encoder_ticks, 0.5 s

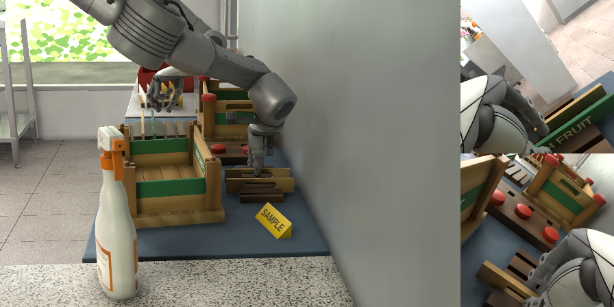R joints 47 35 -66 69 99 -41 -57, 655 -139 839, 1 7 -100, 21 97 7, 5, tips 17 39 135, 26 59 136, 7 59 136, -11 44 71. L joints 63 37 -106 45 -65 94 7, 518 311 877, -17 2 -99, 98 -14 -17, 13, tips 16 -36 134, 25 -65 136, 7 -65 135, -11 -44 71. Torso joints 910. Base. Camera 229 -1401 1336, 26 91 -33, 96 -27 1
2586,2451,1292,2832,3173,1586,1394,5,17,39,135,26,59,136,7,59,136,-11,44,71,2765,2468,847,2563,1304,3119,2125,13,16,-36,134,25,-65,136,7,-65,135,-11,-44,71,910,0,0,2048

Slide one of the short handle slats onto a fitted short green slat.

2586,2451,1292,2832,3173,1586,1394,0,18,58,128,24,50,132,6,52,131,-11,44,66,2765,2468,847,2563,1304,3119,2125,14,16,-35,134,25,-65,136,7,-65,135,-11,-44,71,910,0,0,2048
